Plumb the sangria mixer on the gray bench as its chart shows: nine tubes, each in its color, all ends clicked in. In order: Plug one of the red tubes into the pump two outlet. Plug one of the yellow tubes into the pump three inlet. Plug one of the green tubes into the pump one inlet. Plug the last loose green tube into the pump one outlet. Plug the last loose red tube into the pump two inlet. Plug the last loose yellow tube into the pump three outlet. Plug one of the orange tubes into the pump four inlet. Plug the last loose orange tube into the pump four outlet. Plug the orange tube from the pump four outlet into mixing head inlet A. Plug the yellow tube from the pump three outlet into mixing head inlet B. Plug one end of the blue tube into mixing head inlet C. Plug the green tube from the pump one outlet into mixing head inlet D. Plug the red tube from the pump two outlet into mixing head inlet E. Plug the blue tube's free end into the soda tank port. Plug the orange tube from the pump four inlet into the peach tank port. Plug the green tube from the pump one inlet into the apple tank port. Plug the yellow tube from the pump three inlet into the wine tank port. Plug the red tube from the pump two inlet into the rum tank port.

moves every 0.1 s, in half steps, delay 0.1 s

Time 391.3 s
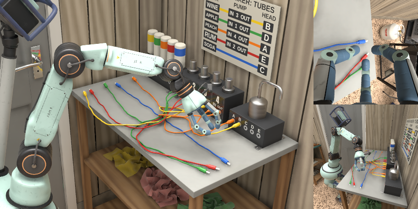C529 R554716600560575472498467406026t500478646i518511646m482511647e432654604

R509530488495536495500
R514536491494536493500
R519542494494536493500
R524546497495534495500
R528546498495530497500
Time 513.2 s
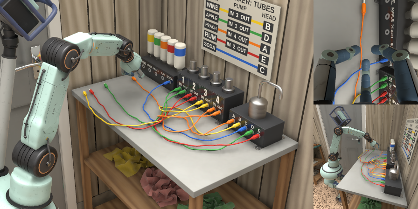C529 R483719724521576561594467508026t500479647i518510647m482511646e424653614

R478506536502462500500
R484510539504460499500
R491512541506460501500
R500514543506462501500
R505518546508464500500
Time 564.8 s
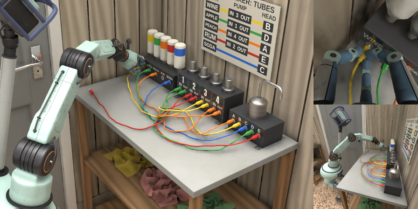C529 R485733772546562563575510435011t500484646i507504643m487510646e430676651

R481498490480486484500
R484500491482488486500i503502501
R490498494489494490500t500498501i505503503m499500501
Ri506504503m498500501
Rt500498501i506503503
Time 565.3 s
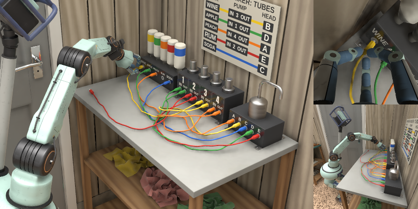C529 R481732769548565559581492442014t500484646i511506644m486509646e427675650

hold
Rt500499500
hold
Rt500505500i496498500m504498500
Rt500504500
Rt500504500i496498500m504498500
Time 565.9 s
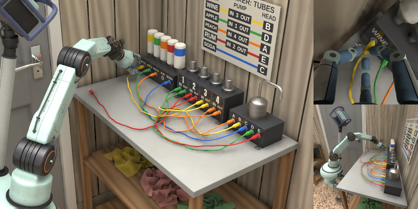C529 R482732769548565559581492442015t500484646i514508647m486508647e427675650

R498500499t500505500i496498500m504497500
Ri496498500m504497500
R500500500t500504500i496498500m504497500
Rt500505500i496498500m505497500
Ri496497500m505497499
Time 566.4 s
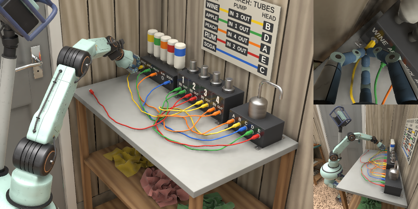C529 R481732769548565559581492442004t500490646i509505647m491505647e427675650

Rt500505500i496497500m506497499
Rt500506500i495497500m507497499
Rt500505499i494496499m507496499
R502500501502500501500t500509496i490494494m511494494
R504502501507500504500t500510495i488493493m513493493
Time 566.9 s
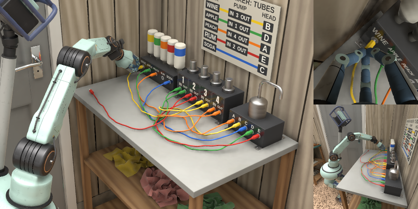C529 R481732769548565559581492442000t500493649i506504649m493504650e427675650

R504502501512500507500t500510495
R504502501512500509500t500510495m512494493
R507502503515500511500t500511495i487492493m514493492
R511502504515500511500t500512494i486491491m515492491
R516500507i485491491m516491490
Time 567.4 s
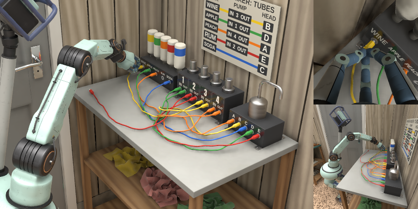C529 R482732769543561566581506442000t500494648i505504649m493503649e428673648

R519498512t500514493i484490490m518491489
R518498514492500494500t500515492i484490489m519491488
R516496517485500487500t500516491i483489488m521490487
R515500519480500484500t500517491i482489487m522490486
R512500516482500486500t500518490i481488486m523489485
